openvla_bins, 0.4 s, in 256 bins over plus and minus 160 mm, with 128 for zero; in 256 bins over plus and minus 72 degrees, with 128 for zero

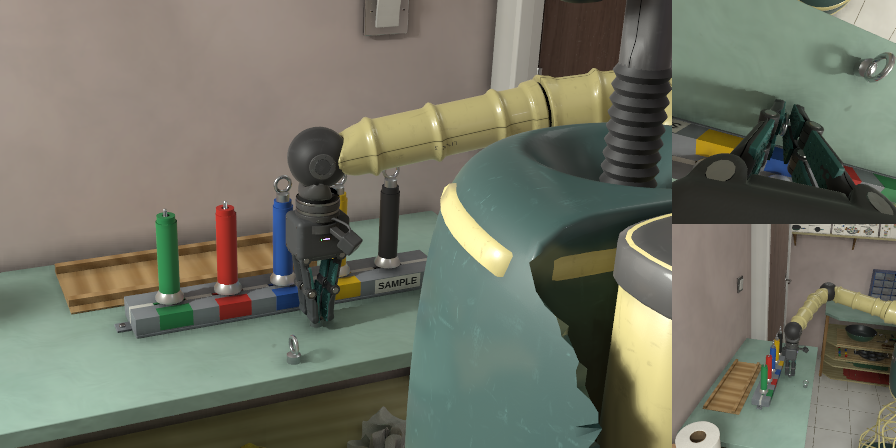R -29 120 1481, -2 92 38, -91 14 -39, 11. Base. Camera 709, 2 -92 -38

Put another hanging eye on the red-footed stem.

128 122 126 128 129 128 1 128 128 128
